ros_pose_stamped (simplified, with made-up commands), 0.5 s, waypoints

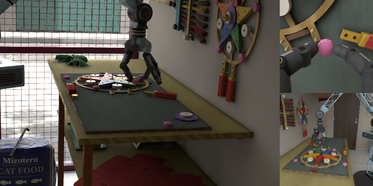R 684 -166 88, 0 -1 -100, 63 -78 0, 24, tips 0 -26 176, 30 95 176, 0 21 177, -30 101 174. Base. Camera -670 -1577 517, 68 69 -25, 72 -69 5
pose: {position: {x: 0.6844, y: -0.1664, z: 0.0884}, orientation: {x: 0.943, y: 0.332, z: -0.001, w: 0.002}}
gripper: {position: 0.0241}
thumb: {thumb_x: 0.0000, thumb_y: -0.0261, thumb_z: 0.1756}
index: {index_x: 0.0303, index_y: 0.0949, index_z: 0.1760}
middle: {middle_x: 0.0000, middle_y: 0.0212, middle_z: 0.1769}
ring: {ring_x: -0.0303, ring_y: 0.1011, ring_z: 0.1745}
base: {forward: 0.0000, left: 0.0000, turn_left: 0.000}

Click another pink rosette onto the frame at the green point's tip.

pose: {position: {x: 0.7515, y: -0.1223, z: 0.0655}, orientation: {x: 0.916, y: 0.401, z: 0.001, w: 0.002}}
gripper: {position: 0.0091}
thumb: {thumb_x: 0.0000, thumb_y: -0.0144, thumb_z: 0.1713}
middle: {middle_x: 0.0000, middle_y: 0.0055, middle_z: 0.1710}
ring: {ring_x: -0.0303, ring_y: 0.1071, ring_z: 0.1702}
base: {forward: 0.0003, left: 0.0000, turn_left: 0.000}
